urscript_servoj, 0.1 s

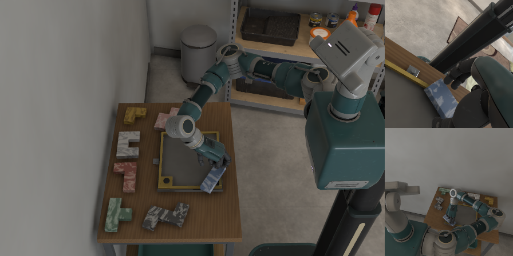R joints 70 47 -87 106 107 -100 -117, 369 -146 68, 0 1 -100, -100 5 0, 55, tips 15 11 125, 24 82 125, 6 82 125, -10 40 66, -21 39 60. Torso joints 730. Base. Camera 438 767 1241, 0 -68 -74, -100 1 -1
servoj([1.2274, 0.8156, -1.5118, 1.8419, 1.8657, -1.7469, -2.0440])
rq_move(108)
set_thumb([0.015, 0.011, 0.125])
set_index([0.024, 0.082, 0.125])
set_middle([0.006, 0.082, 0.125])
set_ring([-0.010, 0.040, 0.066])
set_little([-0.021, 0.039, 0.060])
set_torso([0.730])
set_base([0.000, 0.000, 0.0000])

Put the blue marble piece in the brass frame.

servoj([1.2245, 0.8199, -1.5043, 1.8432, 1.8760, -1.7317, -2.0125])
rq_move(107)
